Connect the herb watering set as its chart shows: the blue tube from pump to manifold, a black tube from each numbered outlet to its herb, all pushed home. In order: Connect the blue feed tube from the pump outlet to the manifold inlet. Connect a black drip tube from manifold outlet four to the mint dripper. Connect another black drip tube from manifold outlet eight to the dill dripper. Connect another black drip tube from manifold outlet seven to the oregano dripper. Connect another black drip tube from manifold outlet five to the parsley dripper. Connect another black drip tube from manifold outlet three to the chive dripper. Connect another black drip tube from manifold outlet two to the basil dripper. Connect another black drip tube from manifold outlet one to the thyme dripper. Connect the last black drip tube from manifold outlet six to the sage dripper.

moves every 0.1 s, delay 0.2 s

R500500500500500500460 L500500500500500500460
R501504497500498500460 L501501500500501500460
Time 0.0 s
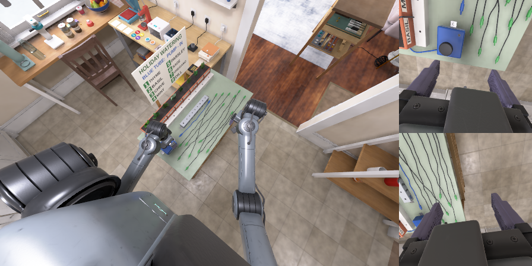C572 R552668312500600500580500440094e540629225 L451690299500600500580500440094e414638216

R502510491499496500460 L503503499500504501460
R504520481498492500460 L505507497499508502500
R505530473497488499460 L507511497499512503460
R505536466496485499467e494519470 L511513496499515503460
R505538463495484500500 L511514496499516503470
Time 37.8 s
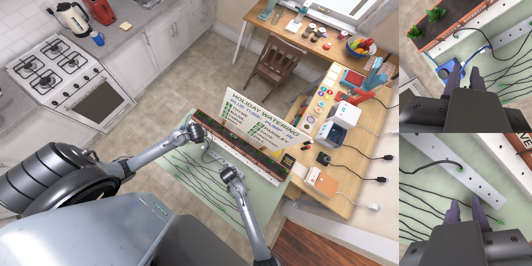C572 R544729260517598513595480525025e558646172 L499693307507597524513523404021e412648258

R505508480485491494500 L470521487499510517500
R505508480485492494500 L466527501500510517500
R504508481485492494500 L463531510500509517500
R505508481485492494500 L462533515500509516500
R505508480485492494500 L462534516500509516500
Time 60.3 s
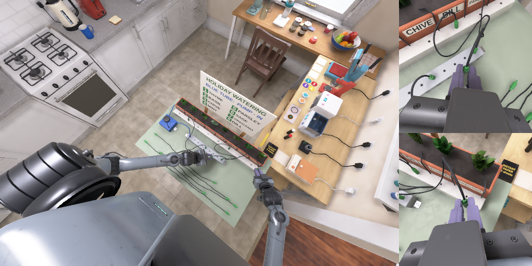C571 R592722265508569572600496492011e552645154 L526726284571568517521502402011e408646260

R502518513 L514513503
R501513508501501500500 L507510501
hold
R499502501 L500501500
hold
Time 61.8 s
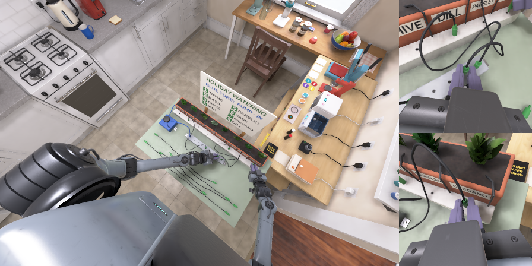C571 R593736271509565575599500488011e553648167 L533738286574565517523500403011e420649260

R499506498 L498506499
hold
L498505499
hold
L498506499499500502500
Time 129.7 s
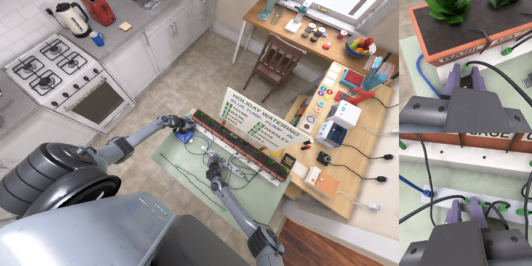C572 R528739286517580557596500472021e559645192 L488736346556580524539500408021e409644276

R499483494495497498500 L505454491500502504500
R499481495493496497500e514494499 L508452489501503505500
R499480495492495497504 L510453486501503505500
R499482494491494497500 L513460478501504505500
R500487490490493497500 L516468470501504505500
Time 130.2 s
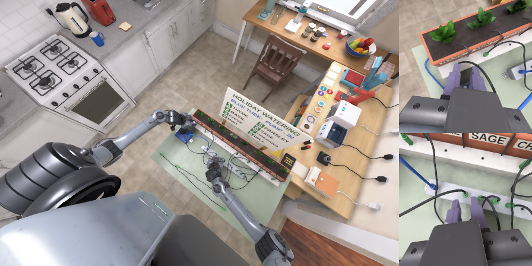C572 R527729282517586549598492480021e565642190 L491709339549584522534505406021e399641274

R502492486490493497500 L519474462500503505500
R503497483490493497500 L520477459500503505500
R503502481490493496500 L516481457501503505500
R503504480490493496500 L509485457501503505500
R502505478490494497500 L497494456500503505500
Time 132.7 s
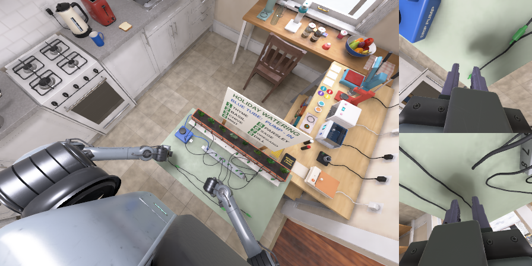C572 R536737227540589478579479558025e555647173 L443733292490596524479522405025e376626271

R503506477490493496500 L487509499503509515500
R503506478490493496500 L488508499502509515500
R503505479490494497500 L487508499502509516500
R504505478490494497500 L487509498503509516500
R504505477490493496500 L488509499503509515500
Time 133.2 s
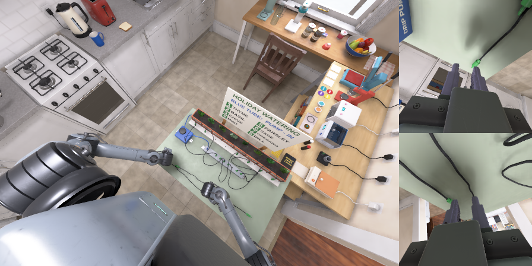C572 R537740215549581467569487571025e552648173 L435738291467589532457517411025e385630280

R503506478490493496500 L488509499502509515500
R503506480490494497500 L487509499502509516500
R502505482491495497500 L487508498503509515500
R502503484493495497500 L489507499503508514500
R501502489495496499500 L491506499502506511500
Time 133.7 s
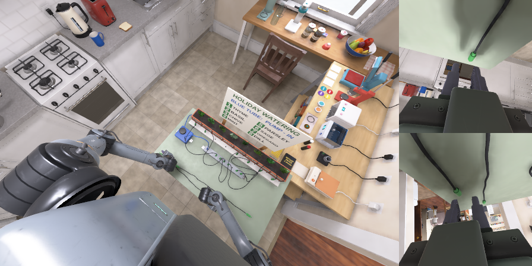C572 R540743203559570460559497580025e549649174 L428743291450574544439506421025e397636284

R502502493497498499500 L495504499501504507500
R500501497 L497501500
hold
L500500500
hold
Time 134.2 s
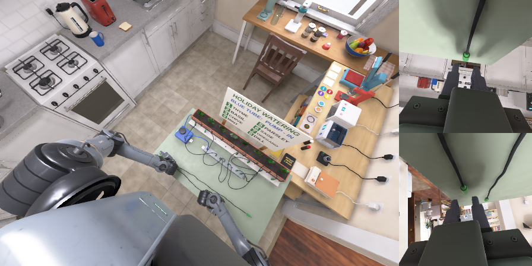C572 R540744199562567458556500583025e549649174 L425744291444567549434500425025e402638284

R500501500 L501501500
R500505501500499501500 L502504500500498500500
R500508502500498501500 L503508500500497500500
R500511502500498500500 L503511499500497500500
R500512502500498500500 L503512499500498500500
R499510502 L502510498
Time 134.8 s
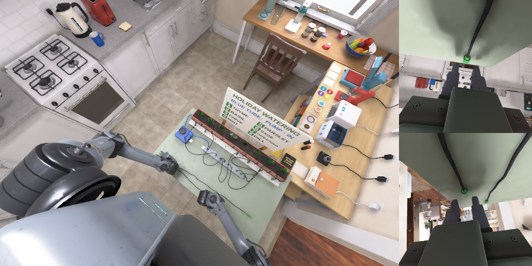C572 R540747200562567460555500584025e548649177 L427747291443567548436500423025e404640281

R500507501 L502506498
L501503499
hold
hold
R500501500500500500475 L500502500499500500475
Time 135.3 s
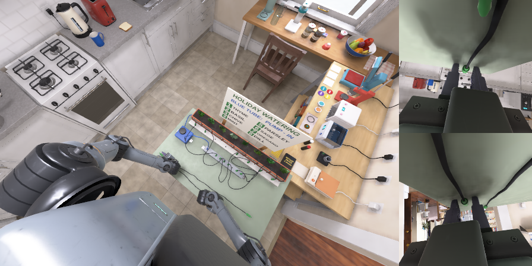C572 R540750201563567460553500585025e547649180 L427750290442566547437500422025e407642280

hold
hold
hold
L498502497
hold
hold
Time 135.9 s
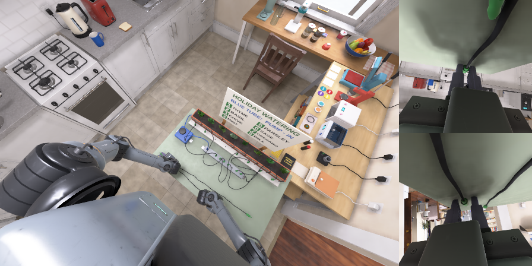C572 R540750201563567460553500585012e547649180 L428750291442567547437500422011e407642280

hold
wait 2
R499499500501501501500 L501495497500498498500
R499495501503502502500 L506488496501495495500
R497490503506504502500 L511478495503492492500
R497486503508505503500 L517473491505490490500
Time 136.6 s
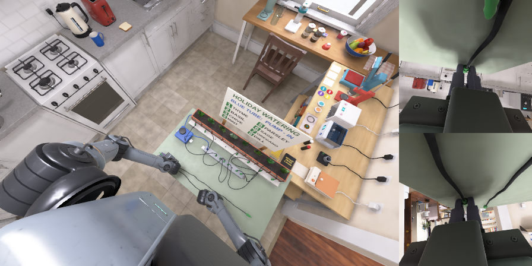C572 R539749201561569461555499584010e548649179 L429748289443568545440503420010e404641280

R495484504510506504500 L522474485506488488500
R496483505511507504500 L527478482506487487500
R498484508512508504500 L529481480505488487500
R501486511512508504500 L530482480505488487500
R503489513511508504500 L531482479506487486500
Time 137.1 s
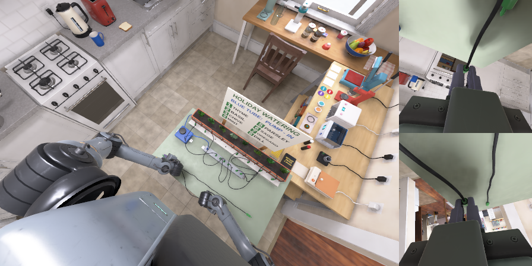C572 R537742203553578467564489576010e556647167 L440736283449575541459521411010e401638282

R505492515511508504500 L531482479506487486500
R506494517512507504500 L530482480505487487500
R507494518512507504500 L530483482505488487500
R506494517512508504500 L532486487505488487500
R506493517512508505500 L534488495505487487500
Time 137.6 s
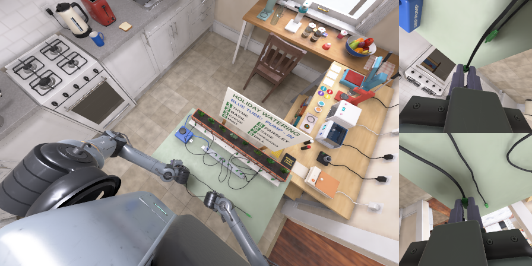C572 R540736211542588479575479563011e564643163 L457726272460583538489537408010e407640284

R507493517512507505500 L536490503505487487500
R507494517512507504500e520490503 L537492507505488486500
R507494516512508504500e521489504 L538493510506488486500
R507494517512508505500 L539493510506488487500
R506494515512508505500 L539493510505488487500
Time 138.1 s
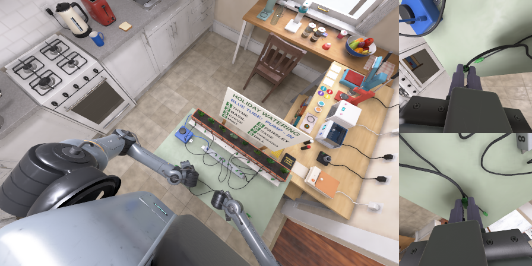C572 R543733221532594494585473545011e574638163 L476720271473588539521545413010e417641287

R506494516512507504500 L538492510505487486500
R506494517512507504500 L537492510505487486500
R507494516512508504500 L537493509505488487500
R507494515512508505500 L537493509506488487500
R507494515512507505500 L537493509506488486500
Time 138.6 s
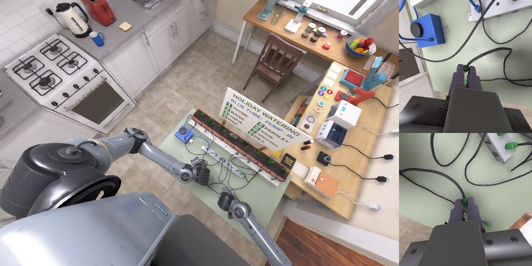C572 R546729230525596512593473526011e584631164 L497716277485589543552544427010e429642289

R506494516512507504500 L535494512505488486500
R506494516512507504500 L532495516505488486500
R506495515512508504500 L528497523505488487500
R507495516512508504500 L525499527505488487500
R506495515512507505500 L521500531505487487500
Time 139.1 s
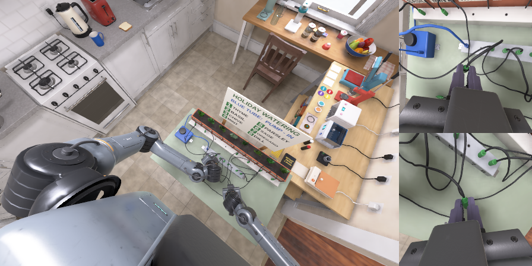C572 R550726238520593530597478506011e589626163 L516712284497586550577534447010e441640290

R506494515512507505500 L519502532505487486500
R506495514512508504500 L514509531506488486500
R505495515512508504500 L509515531506488487500
R505495515512508504500 L507520531505488487500e504507484
R506495515512508504500 L505523531505489487500
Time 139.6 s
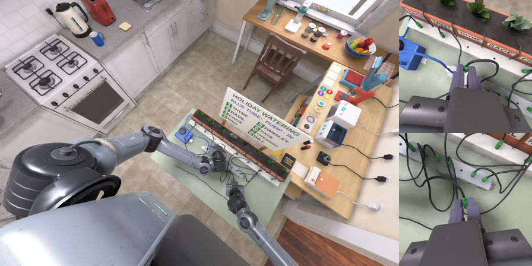C572 R553723248517585549598488486011e589626161 L526716303505580560595515473010e445641289

R505497514511507504500 L503525527504491490500
R504497512509506504500 L502525523503494493500
R504497509507504502500 L502521515
R502498505505502501500 L500515508
Re501500503 L499508503500500500500
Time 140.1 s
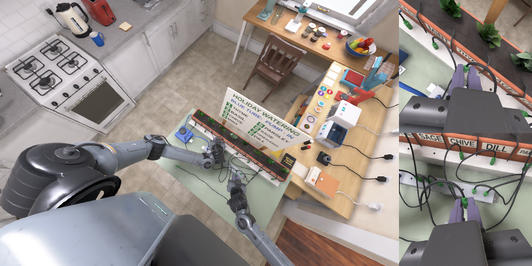C572 R556721254518577561596498473011e587628160 L528728316508575566599500488010e449644280

R500500501 L500503500
hold
hold
L500506500
L500512501
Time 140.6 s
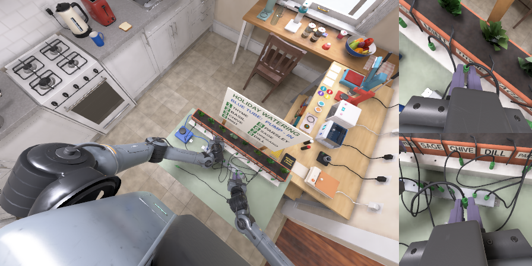C572 R556721255519575564596500472011e587628161 L528731318508574566599500488010e450644279

L500513500
L499510500
L499508500
L500506500
L500506499
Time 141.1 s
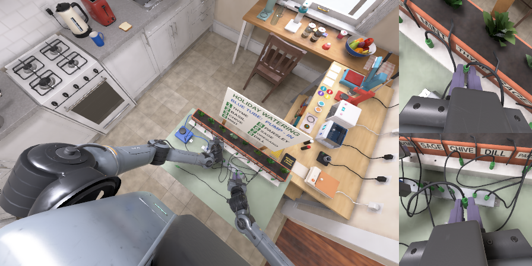C572 R556721255519575564596500472011e587628161 L528736318508574566599500488010e453644275

L499506499499500500500
L499505499
hold
hold
hold
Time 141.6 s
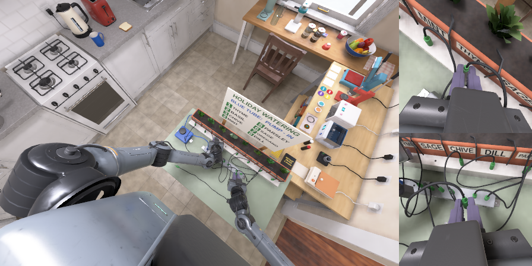C572 R556721255519575564596500472011e587628161 L528738318508574566599500488009e454644274

L498505499
L498508499499500501500
L497510498498500501500
L495512497497501502500
L494515497496501502500
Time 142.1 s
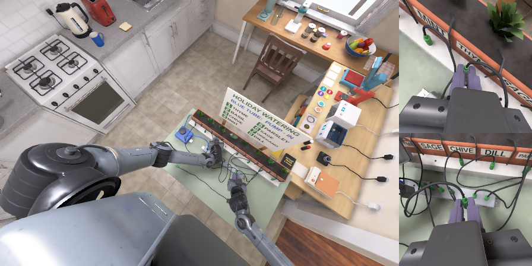C572 R556721256519575564596500472011e587628161 L528739318508574567599500488009e455644274

L493517496
hold
hold
L493513496496501503500
hold
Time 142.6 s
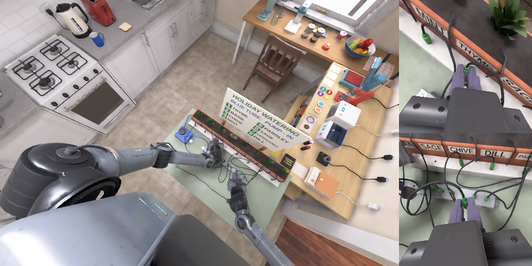C571 R556721256519575564596500472011e587628161 L528740318508574566599500488009e455645273

hold
L493514496
L492515496
hold
L493514496
L496508498498500501500
L500501500500500500500
L500500500
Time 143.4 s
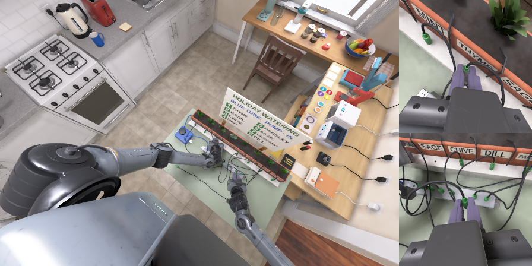C571 R556721255519575564596500472011e587628161 L528740318508574567599500488010e455645273

hold
L500499500
hold
L500500500500500500512
hold
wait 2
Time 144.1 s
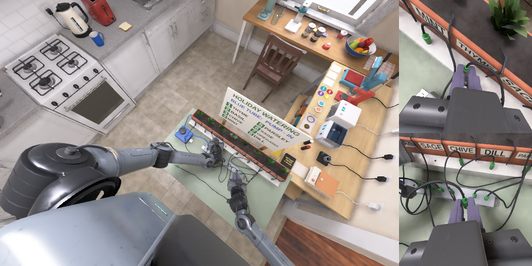C572 R556721255519575564596500472011e587628161 L528740318508574566599500488009e455644273

hold
hold
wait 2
L500497498
L499492495
L496484491499501501500e482501512
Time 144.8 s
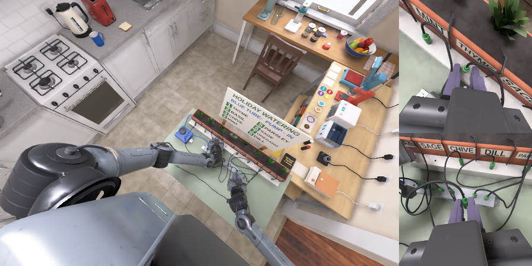C572 R556721255519575564596500472011e587628161 L528740318508574566599500488021e455644273

L494474487498504502500e474500520
L493465484496508504500
R500500500500501500500 L494461481494511506500
L496461478494513507500
L498464474493514507500
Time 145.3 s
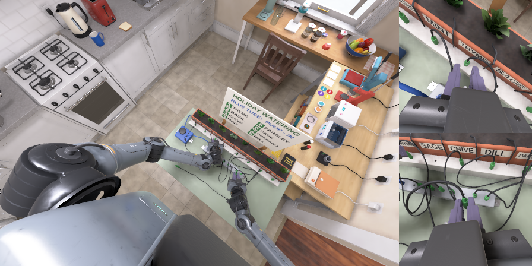C572 R556721255519575564596500472011e587628161 L526726311510578562598504479021e441644283

L499473466493514507500
L498482460493514507500
L496490456493514507500
R499500501 L492494457493514507500
R493497503 L483499466493513507500
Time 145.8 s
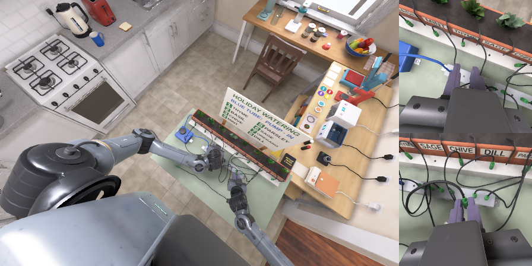C572 R556721255519575563596500471011e587628161 L524711290514588546586512451021e434643287

R485493506501500500500 L473505476493513507500
R472488511502500500500 L462510485493514507500
R462484515503500499500 L456513490493514507500
R457487519503500499500e478520519 L454514493493514508500
R456492522503501499500e474522525 L454514493493514507500
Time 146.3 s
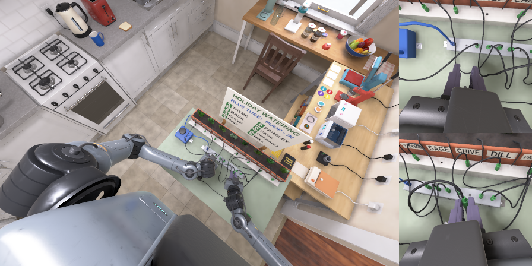C572 R548717259519574565596500472011e582633164 L510713278513594532571514430021e415644279

R459498526503501499500e469522528 L455514494493514507500
R460504528503500499500e466520528 L453515494493514507500
R468511532503500499500e466517528 L455515493493513507500
R475517535e468513528 L455514493493513507500
R487523536501500500500e474509527 L456513494493514507500
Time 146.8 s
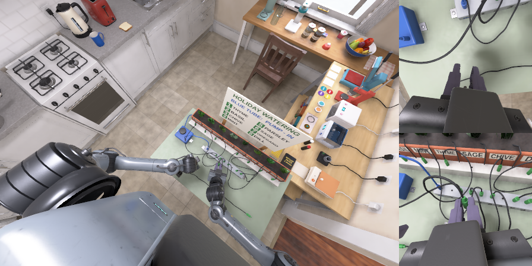C572 R523716274521569569596500471011e565644179 L482722274505599514545511411021e393641259

R498526534501500500500 L455514493493514507500
R504526529 L457514493493513507500
R506524524 L460513494494512506500e490492485
R506518516 L470509496496509505500
R504510509 L481506498497506504500
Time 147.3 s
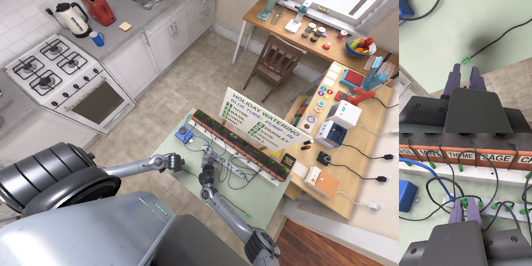C572 R521728290521568570596500471011e552647192 L461728270495600502522503403021e384636244

R502505503 L492503498
hold
hold
hold
hold
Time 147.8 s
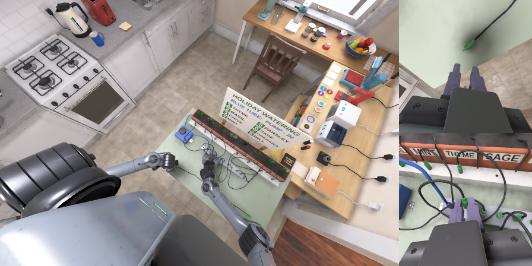C572 R522733294521568570596500471011e550647194 L453730269491600499515500401021e383635242

hold
R501506501
R501512501
R501513501
R501511500
R500509499
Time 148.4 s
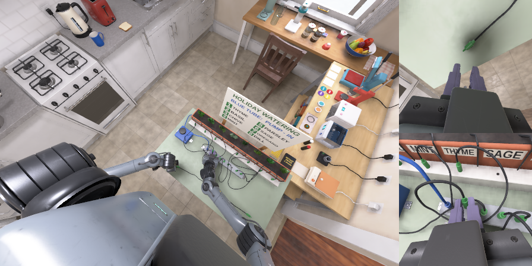C572 R522737294521568570596500471011e548647195 L454730269491600499515500401021e383635243

R499507498
R499506497499500500500
R499505496498500500500
R499504495495500501500
R498505493493499502500
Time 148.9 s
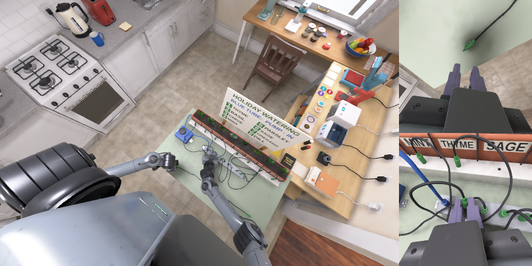C572 R522739294521569570596500471011e546647196 L454730269491600499515500401021e383635243

R498505492492499502500
R498505491492500502500
hold
R499505494
hold
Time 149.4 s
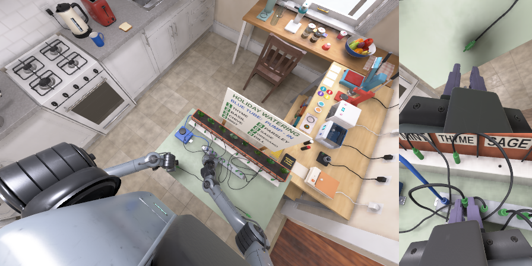C571 R522740293519574564596500471011e548647195 L454730269491600499515500401021e383636242

hold
R499505493
R499506492
R498506491e503499500
R498507491496500500500
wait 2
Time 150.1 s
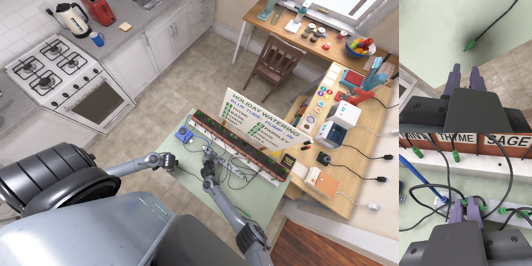C571 R522740292519574564596500471011e548647195 L454730269491600499515500401021e383635242

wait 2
R500506496
R501508497
R501510496
R501512494497499500500
R501515493495499500500
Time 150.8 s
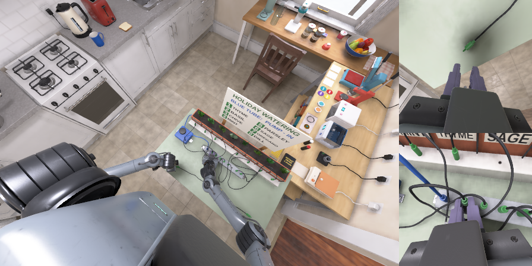C572 R522741292519575563596500471011e548647196 L454730269491600499515500401021e383635242

R501515491
R501515491495500500500
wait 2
R501516491
R502517491
hold
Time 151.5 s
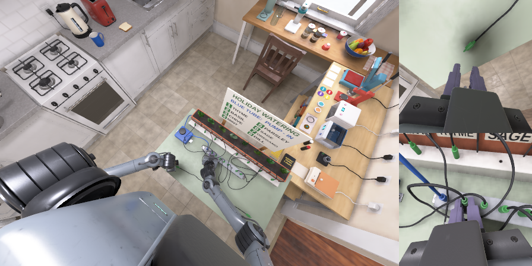C571 R522742292519575564596500472011e547647196 L454730269491600499515500401021e383636242

R501516491
R501509496497500500500
R501501500499500500500
R501499501500500500500
hold
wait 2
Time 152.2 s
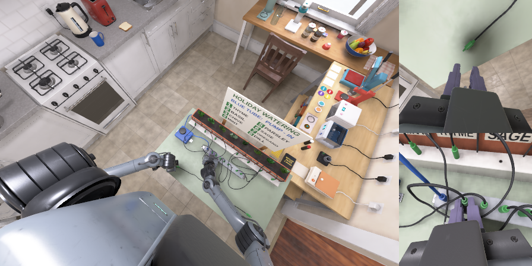C572 R522741292519574564596500472011e547647196 L454730269491600499515500401021e383635242

R501499501500500500510
hold
hold
hold
hold
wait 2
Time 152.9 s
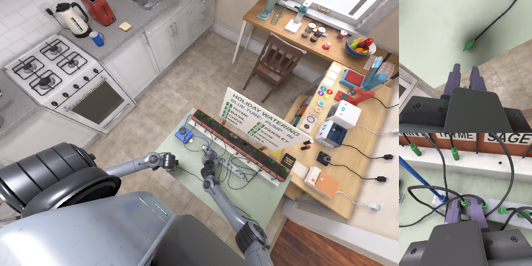C572 R522741292519574564596500472021e548647196 L454730269491600499515500401021e383635242

hold
R499497497 L500501500
R498492494 L500501500500501501504
R497486487498499499500 L501502500500502502500
R495481481495497498500 L501503500501503503500
R492477475491494497500e524495485 L501504500501504505500
R491474472488492496504 L501504500501505506500
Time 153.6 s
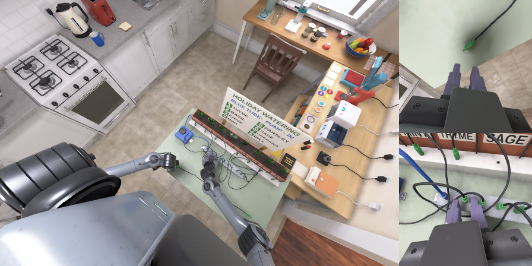C572 R520735287519576562596498474021e553647191 L454731269489599500512501401021e384636245

R496477470487491495500 L503504499501505506500
R501483469486490495500 L501505499501506507500
R510493468485490495500 L502505500501506507500
R518501468485490495500 L502505501501506507500
R523506467485490495500 L501505500501506506500
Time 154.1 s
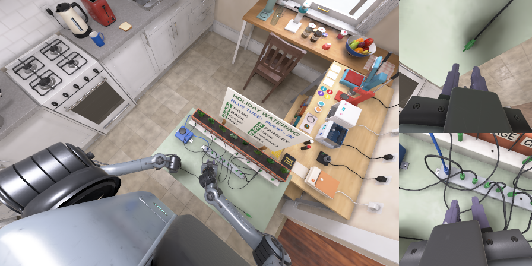C572 R520725270517588544599485493025e565644182 L455734269476597504501504400025e389639252

R525508467485491495500 L501505499501506506500
R526509467486491495500 L501505500501506507500
R525509467486490495500 L502505500501506507500
R525508467485490495500 L502505499501506507500
R525508467485491495500 L501505499501506507500
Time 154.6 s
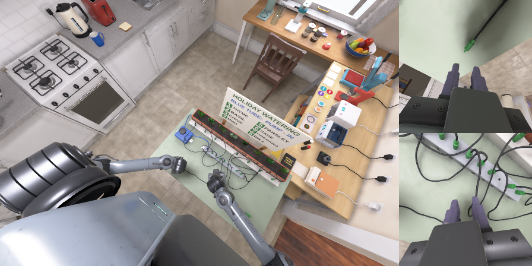C572 R534729252520595522596476517025e568642170 L456736269465593509489505401025e396642259

R525509467486491495500 L501505500501505507500
R525509467486491495500 L502505500501505507500
R525508467485490495500 L502505500501506507500
R525508467485490495500 L501505500501506507500
R525509467486491495500 L501505500501506506500
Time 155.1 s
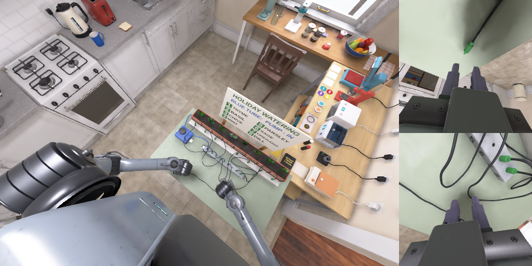C572 R548733234527596500588475541025e568641162 L456739269454588515477505403025e404645262

R525509467486491494500 L502504499501506506500
R525508466485490494500 L502505499501506507500
R524508467485490495500 L501505500501506507500
R524509467486491495500 L501505500501506507500
R524509467486491495500 L501505500501506507500
